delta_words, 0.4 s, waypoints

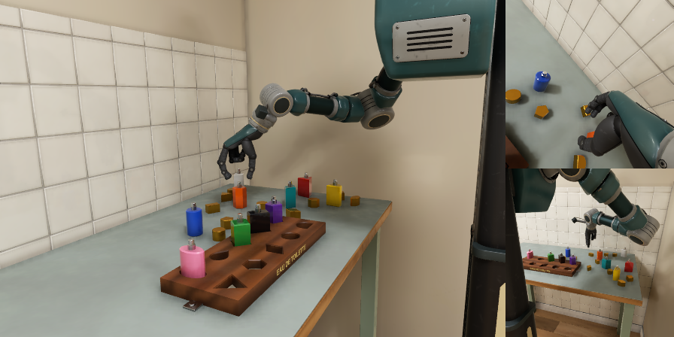R -44 197 977, 0 100 0, -97 0 23, 44, tips 15 17 124, 24 76 125, 6 77 126, -10 40 66, -21 39 59. Base. Camera 316, 0 18 98, 100 3 0

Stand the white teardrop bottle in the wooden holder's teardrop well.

R left 6 away 151 cw 20 close 1t500500500i500500500m500500500r500500500l501500501 B500500500
